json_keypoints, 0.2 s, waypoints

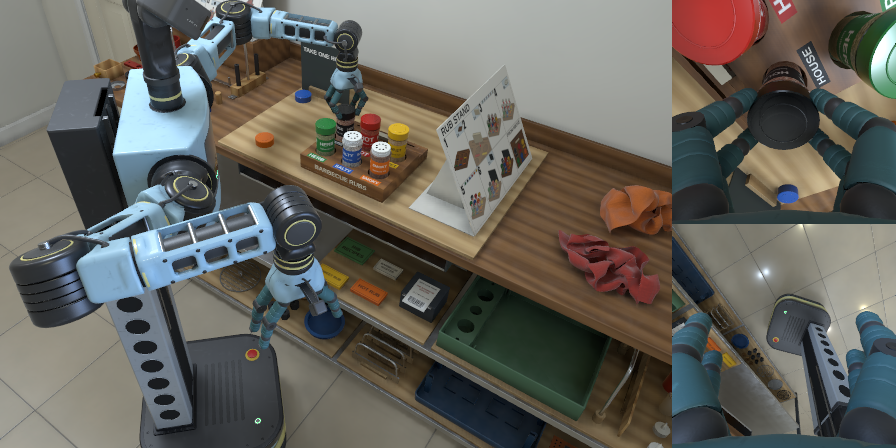R 242 -422 253, 0 0 -100, -95 -31 0, 112, tips 19 -66 131, 19 66 131, -19 66 131, -19 -66 131. L 487 384 148, 0 0 -100, -98 -21 0, 39, tips 19 27 130, 19 -28 130, -19 -28 130, -19 27 130. Base. Camera 190 -976 966, 15 72 -67, 98 -18 2
{"right": {"points": [241.6, -421.9, 372.9, 304.2, -401.0, 253.0, 179.2, -442.2, 252.8], "thumb": [18.6, -65.9, 131.1], "index": [18.6, 65.9, 131.1], "middle": [-18.6, 65.8, 131.2], "ring": [-18.6, -65.8, 131.2]}, "left": {"points": [486.5, 383.8, 267.5, 458.1, 378.1, 147.4, 515.8, 390.6, 147.6], "thumb": [18.9, 27.0, 130.0], "index": [18.6, -28.3, 130.4], "middle": [-18.6, -27.7, 130.4], "ring": [-18.6, 27.0, 130.3]}, "base": [0.0, 0.0, 0.000]}

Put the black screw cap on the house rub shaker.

{"right": {"points": [242.0, -421.3, 373.0, 304.6, -400.5, 253.1, 179.6, -441.7, 252.9], "thumb": [18.6, -65.8, 131.2], "index": [18.6, 65.7, 131.2], "middle": [-18.6, 65.7, 131.2], "ring": [-18.6, -65.7, 131.2]}, "left": {"points": [486.4, 384.8, 267.9, 464.3, 380.4, 147.9, 508.4, 390.0, 147.9], "thumb": [19.0, 20.0, 128.0], "index": [19.6, -16.3, 127.4], "middle": [-17.6, -15.7, 127.4], "ring": [-17.6, 16.0, 127.3]}, "base": [0.1, 0.0, 0.000]}
